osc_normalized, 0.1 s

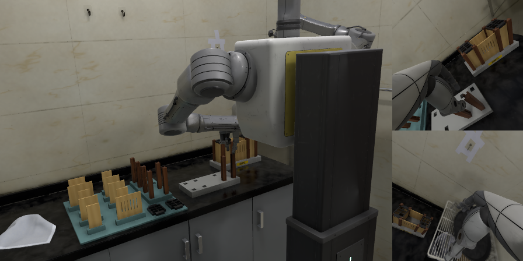R 634 -481 532, 0 0 -100, 99 -14 0, 104, tips 9 -10 133, 25 112 135, 7 113 135, -11 113 131. L 558 -165 173, 3 0 -100, -100 2 -3, 16, tips 15 -28 134, 16 -73 136, 7 -47 77, -11 -44 70. Base. Camera -608 692 647, 84 -48 -25, -51 -86 -5

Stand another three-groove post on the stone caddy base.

[0.000, 0.000, 0.000, 0.000, 0.000, 0.000, -1.00, 0.000, 0.000, 0.000, 0.000, 0.000, 0.000, 0.000, 0.000, 0.000, 0.000, 0.000, 0.000, 0.059, 0.128, 0.013, 0.000, 0.000, 0.000, 0.70, 0.000, 0.000, 0.000, 0.000, 0.000, 0.000, 0.000, 0.000, 0.000, 0.000, 0.000, 0.000, 0.000, 0.000, 0.000]
